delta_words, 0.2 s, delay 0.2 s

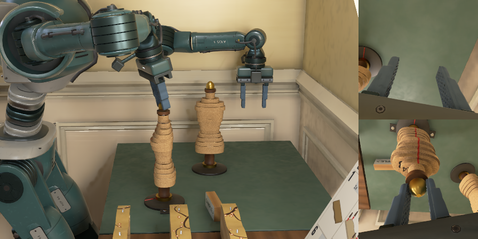R -43 367 1457, 24 97 11, -42 0 91, 24. L 237 463 1822, 0 100 0, 100 0 1, 55. Base. Camera 644, 0 27 96, 100 0 0

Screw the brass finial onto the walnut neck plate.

R right 1 down 2 tipnear 7 ccw 28 tipleft 7 open 15 L right 0 B500500500
